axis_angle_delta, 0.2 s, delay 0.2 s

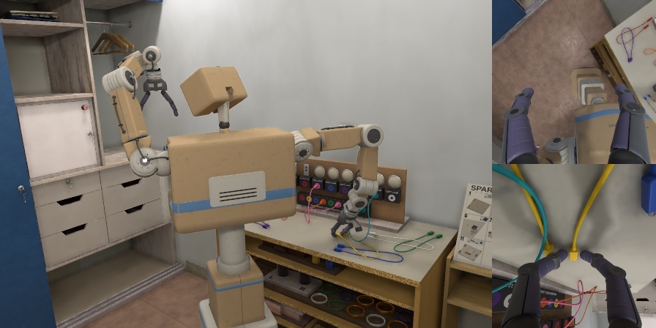R 136 -528 16, 51 6 -86, -12 99 0, 19, tips 0 -18 146, 0 17 146. L 333 197 588, 15 -1 -99, 0 -100 1, 126, tips 0 75 146, 0 -74 147. Base. Camera -1286 313 741, 93 -28 -23, -30 -95 -5

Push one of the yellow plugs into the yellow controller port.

right position: 0.0 0.0 -0.1; rotation: 0.38 0.92 0.09 0.1; gripper: 0.0; thumb: 0.0 0.7 0.0; index: 0.0 -0.7 0.0
left position: 0.0 0.0 0.0; rotation: 0.83 -0.55 -0.10 0.1
base: 0.0 0.0 0.0
